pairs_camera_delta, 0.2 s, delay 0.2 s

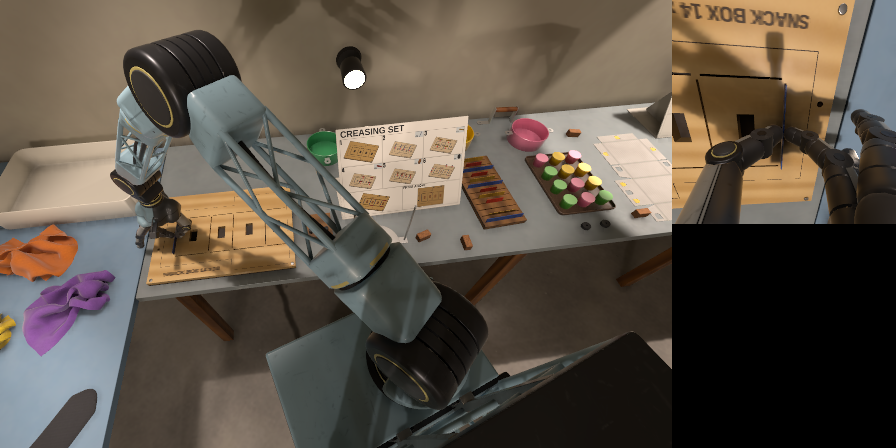R -518 30 1038, -8 54 84, -99 7 -14, 0, tips 0 -14 175, 30 96 176, 0 10 177, -30 96 176. Base. Head -25 56. Camera 923, 0 -55 -83

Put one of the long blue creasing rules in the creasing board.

position x=+0 y=+0 z=+0 grip=+15 thumb thumb_x=+0 thumb_y=-8 thumb_z=+0 index index_x=+0 index_y=+22 index_z=-14 middle middle_x=+0 middle_y=+6 middle_z=+0 ring ring_x=+0 ring_y=+22 ring_z=-14 | base forward=+0 left=+0 turn_left=+0.0
